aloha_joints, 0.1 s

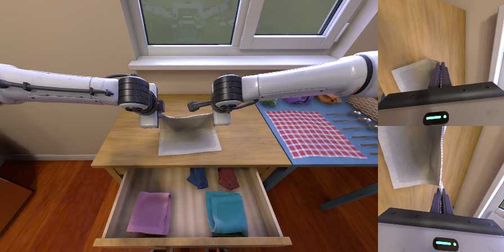R joints 107 27 -111 108 -122 75 -1, 578 -114 940, 65 -11 -76, 76 4 65, 3. L joints 105 34 -108 113 56 -73 1, 566 126 941, 65 3 -76, 76 5 65, 4. Torso joints 318. Base. Head 0 45. Camera 151 0 1289, 71 0 -71, 0 -100 0
[1.833, 0.587, -1.886, 1.971, 0.983, -1.269, 0.020, 0.03, 1.863, 0.464, -1.930, 1.876, -2.123, 1.309, -0.026, 0.02, 0.318, 0.000, 0.000, 0.000, -0.001, 0.785]

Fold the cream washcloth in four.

[1.816, 0.587, -1.895, 2.034, 0.949, -1.305, 0.092, 0.04, 1.866, 0.480, -1.961, 1.944, -2.154, 1.306, 0.025, 0.02, 0.318, 0.000, 0.000, 0.000, -0.001, 0.786]
